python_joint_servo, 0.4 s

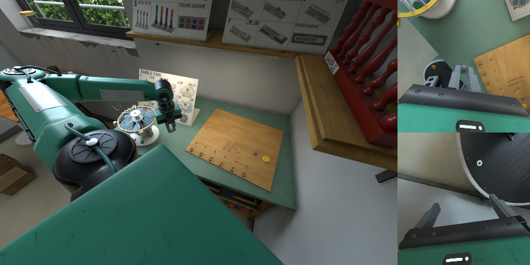R joints -52 11 -5 78 8 -26 44, -82 -305 435, 0 1 -100, 64 77 1, 110. L joints 81 101 -95 130 -98 78 100, 337 490 962, 0 0 -100, 94 -33 0, 15. Torso joints 684. Base. Head 46 49. Camera 104 58 1472, 46 47 -75, 72 -70 0
right.servo_j([-0.902, 0.184, -0.086, 1.369, 0.131, -0.454, 0.769])
right.gripper.move(0.110)
left.servo_j([1.408, 1.771, -1.661, 2.261, -1.707, 1.356, 1.740])
left.gripper.move(0.015)
torso.move(0.684)
base.move(0.000, 0.000, 0.000)
head.move(0.801, 0.848)

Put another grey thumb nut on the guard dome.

right.servo_j([-0.909, 0.185, -0.085, 1.381, 0.131, -0.460, 0.770])
left.servo_j([1.422, 2.070, -1.610, 2.244, -1.626, 1.397, 1.565])
left.gripper.move(0.000)
torso.move(0.681)
head.move(0.799, 0.849)
